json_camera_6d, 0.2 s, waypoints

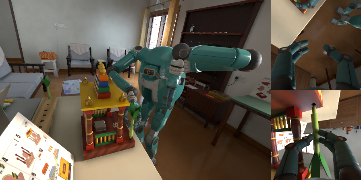R -17 177 636, 1 70 -71, 99 7 8, 10, tips 0 -13 145, 12 13 147, -12 13 146. L 157 61 598, -12 92 38, 43 -30 85, 40, tips 0 29 145, 12 -28 146, -12 -28 146. Base. Camera 539, 12 -92 -38
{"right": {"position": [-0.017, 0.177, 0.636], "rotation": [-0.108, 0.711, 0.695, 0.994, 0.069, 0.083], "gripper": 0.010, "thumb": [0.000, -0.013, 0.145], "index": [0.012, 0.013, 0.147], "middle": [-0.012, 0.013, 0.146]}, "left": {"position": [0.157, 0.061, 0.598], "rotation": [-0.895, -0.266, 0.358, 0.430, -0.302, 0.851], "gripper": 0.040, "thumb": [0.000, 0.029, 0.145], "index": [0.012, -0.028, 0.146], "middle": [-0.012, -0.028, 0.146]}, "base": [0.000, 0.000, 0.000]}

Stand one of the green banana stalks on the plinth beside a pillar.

{"right": {"position": [-0.020, 0.189, 0.640], "rotation": [-0.108, 0.711, 0.695, 0.994, 0.070, 0.083], "gripper": 0.000, "thumb": [0.000, -0.003, 0.141], "index": [0.012, 0.005, 0.143], "middle": [-0.012, 0.006, 0.144]}, "left": {"position": [0.156, 0.060, 0.599], "rotation": [-0.895, -0.266, 0.358, 0.430, -0.302, 0.851], "gripper": 0.039, "thumb": [0.000, 0.029, 0.145], "index": [0.012, -0.029, 0.147], "middle": [-0.012, -0.028, 0.146]}, "base": [0.000, 0.000, 0.001]}
